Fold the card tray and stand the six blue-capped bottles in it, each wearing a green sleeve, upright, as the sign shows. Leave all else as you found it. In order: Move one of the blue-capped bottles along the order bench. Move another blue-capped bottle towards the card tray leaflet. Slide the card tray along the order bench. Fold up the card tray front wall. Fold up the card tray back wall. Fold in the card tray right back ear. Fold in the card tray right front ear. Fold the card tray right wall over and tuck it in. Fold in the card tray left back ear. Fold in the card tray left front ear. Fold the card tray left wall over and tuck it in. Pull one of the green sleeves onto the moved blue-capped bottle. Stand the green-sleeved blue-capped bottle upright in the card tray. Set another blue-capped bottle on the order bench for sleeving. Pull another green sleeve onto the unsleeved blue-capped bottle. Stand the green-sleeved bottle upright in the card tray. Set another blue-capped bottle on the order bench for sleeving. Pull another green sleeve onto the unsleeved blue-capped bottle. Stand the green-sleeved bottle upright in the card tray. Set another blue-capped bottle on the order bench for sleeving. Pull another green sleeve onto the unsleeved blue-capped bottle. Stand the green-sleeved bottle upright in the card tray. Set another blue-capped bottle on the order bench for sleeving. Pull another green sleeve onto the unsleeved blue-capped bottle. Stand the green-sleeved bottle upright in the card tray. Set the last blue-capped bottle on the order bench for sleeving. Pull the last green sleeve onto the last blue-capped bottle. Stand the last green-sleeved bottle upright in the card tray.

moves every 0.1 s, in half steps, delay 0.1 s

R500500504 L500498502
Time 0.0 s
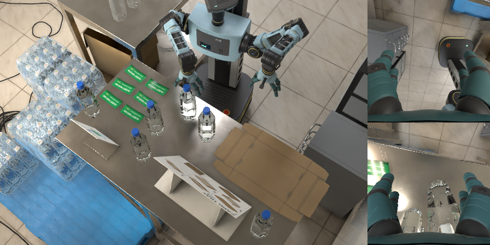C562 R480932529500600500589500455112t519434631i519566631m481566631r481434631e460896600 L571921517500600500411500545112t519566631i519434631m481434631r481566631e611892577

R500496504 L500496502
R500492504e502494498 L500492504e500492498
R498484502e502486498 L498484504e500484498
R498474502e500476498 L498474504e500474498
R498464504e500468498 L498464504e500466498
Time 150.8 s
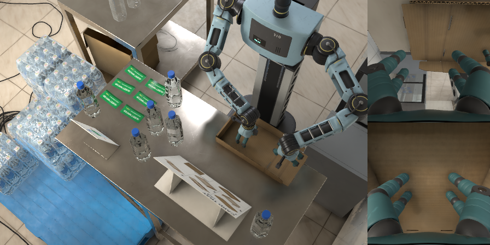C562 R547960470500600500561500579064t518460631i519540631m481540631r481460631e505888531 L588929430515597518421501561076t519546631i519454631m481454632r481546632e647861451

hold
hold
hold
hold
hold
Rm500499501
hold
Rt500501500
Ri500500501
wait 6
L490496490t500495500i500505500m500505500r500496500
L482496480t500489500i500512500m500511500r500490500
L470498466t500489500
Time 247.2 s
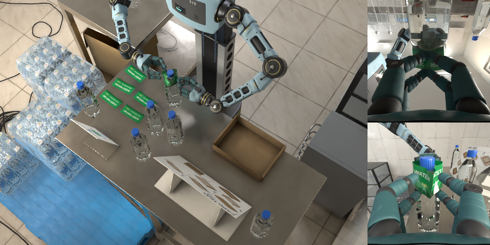C562 R448907535579500439439500421031t518476631i519523631m481523631r481477631e394894643 L470908518421500561439500421000t519504629i519494630m481492630r481503630e574865506

R516492490 Lm500486502r500517502
R514492490 Li500491501
R510494494
Li500499500
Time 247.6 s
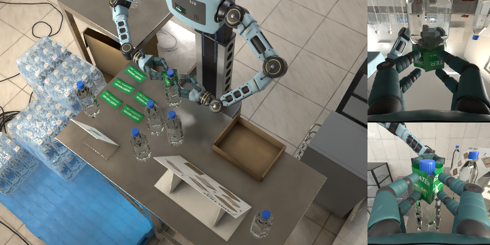C562 R451906533579500439439500421031t518476631i519523631m481523631r481477631e395895641 L469907518421500561439500421028t519522631i519478631m481478631r481521631e574865506

hold
R504500502 L498500504
R510500496 L490500510e492498494
R516500490 L482500518
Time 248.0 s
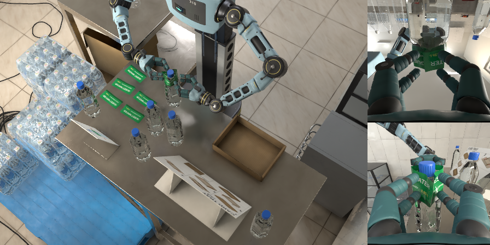C562 R451906532579500439439500421031t518476631i519523631m481523631r481477631e395895640 L469907518421500561439500421030t519523631i519477631m481477631r481523631e574865506

R518498488 L480498520
R514500490 L484500516
R506506498 L494504508
R500514504 L502510502
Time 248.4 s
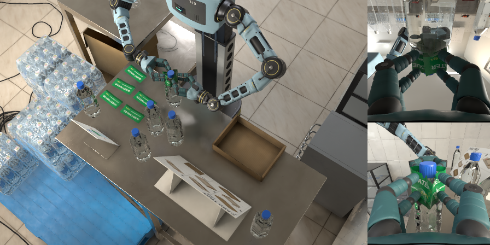C562 R453906530579500439439500421031t518476631i519523631m481523631r481476631e395896639 L467907520421500561439500421030t519523631i519477631m481477631r481523631e572865505

R496520506 L504516498
R492524506r500502500 L506520494
R492528506r500504500 L508522492
R494530506m500497500 L508524494
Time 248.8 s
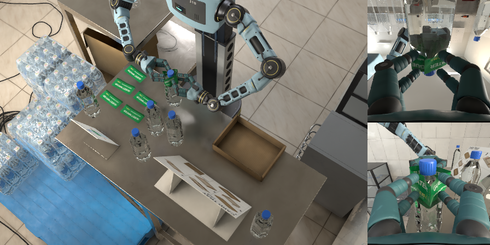C562 R453908531579500439439500421031t518476631i519523631m481525631r481474631e396896639 L467908520421500561439500421032t518524631i519475632m481477631r481523631e572866505

R496534504r500506500 L506530496i500504499
R500538502t500502500i500497500m500495499r500506499 L502532500i500505499
R502530500r500505499 L502524502t500498499i500504499
Ri500496499 L502514502
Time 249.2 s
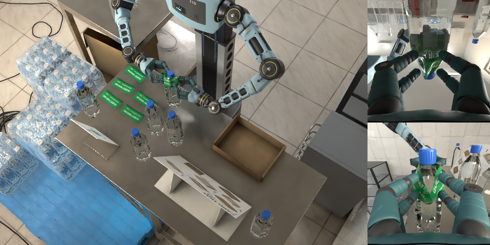C562 R451913532579500439439500421029t518477631i519522631m481524631r481475631e398898640 L468913519421500561439500421031t518524631i519476631m481477631r481523631e570868505

Rt500502500r500504499 Li500503499
Ri500499500r500504499
Li500502500
Li500501500
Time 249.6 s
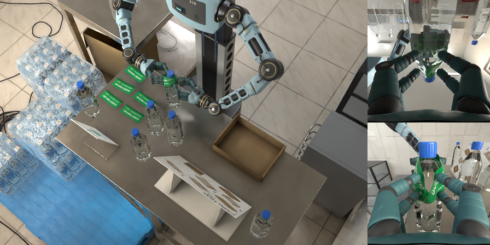C562 R451914532579500439439500421024t518480631i519520631m481523631r481475631e398899640 L468914519421500561439500421028t518523631i519478631m481477631r481523631e570868505

Rr500503500
Rm500498500 Lt501499500
R498500504 L506500496t501499501
R486498512 L518500486i500500501
R478490520e486486516 L526494480t500501500i500504500m500504500r500495500
R474480524e482480520 L524484482
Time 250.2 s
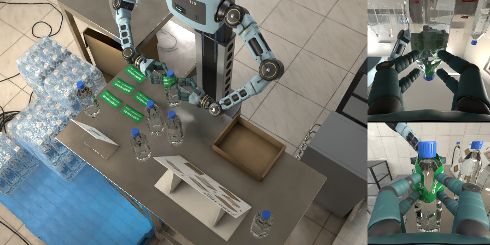C562 R450914533579500439439500421024t518480631i519520631m481522631r481476631e398898640 L469915518421500561439500421027t519522631i519478631m481477631r481523631e570868505

R474470524t500497500i500503500m500501500r500500499e480476522 L518474488i500505500m500504500
R474464524r500499500 L512470494i500504500m500504500r500495500
R478468520r500499500 L506466498i500504500m500504500r500495500
L498462504i500504500m500504500r500495500
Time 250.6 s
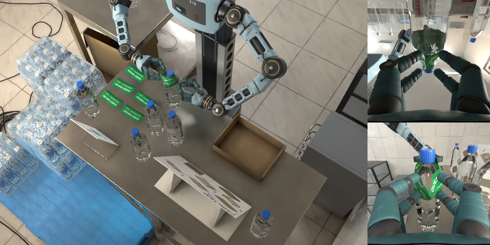C562 R446910536579500439439500421029t518477631i519522631m481522631r481477631e395895644 L472911516421500561439500421024t519524631i519484631m481482631r481517631e573866505

R494490508 L492456510i500504500m500504500r500495500
L488454512i500504500m500504500r500495500
L488462512i500504500m500504500r500495500
L492474510i500504500m500504500r500495500
